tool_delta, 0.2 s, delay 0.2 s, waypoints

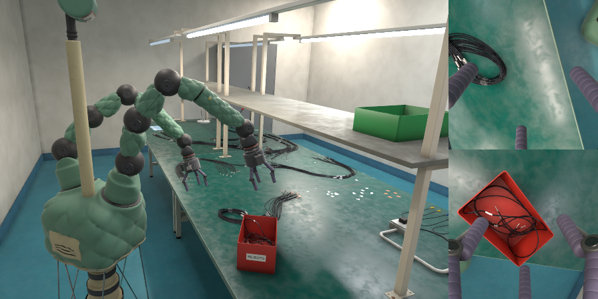R 170 497 1226, 34 94 -7, 91 -35 -23, 82. L -121 630 1488, 30 94 -19, -86 18 -48, 102. Camera 807, 0 28 96, 100 -2 0

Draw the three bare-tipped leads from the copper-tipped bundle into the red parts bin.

done
